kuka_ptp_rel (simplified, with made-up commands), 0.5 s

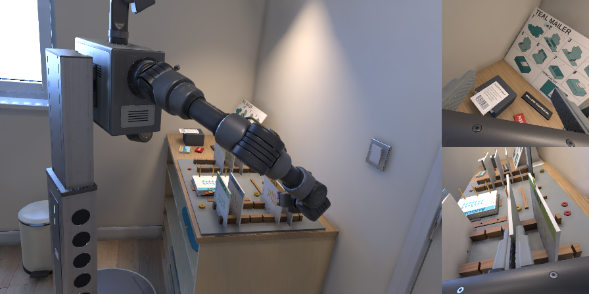R joints 33 77 -67 75 -16 60 -138, 461 -489 133, 39 85 -35, 91 -42 0, 4. L joints 26 -3 19 131 -31 -95 21, 585 341 320, 85 20 -49, 24 -97 2, 110. Torso joints 803. Base. Camera -417 -1123 652, 62 71 -33, 77 -62 12

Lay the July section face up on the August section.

R: PTP_REL {A1 -10.02, A2 6.60, A3 9.29, A4 12.71, A5 18.10, A6 -1.31, A7 23.09}
R: GRIP(0.0)
L: PTP_REL {A1 0.04, A2 0.13, A3 -0.18, A4 -0.10, A5 -0.18, A6 -0.03, A7 0.36}
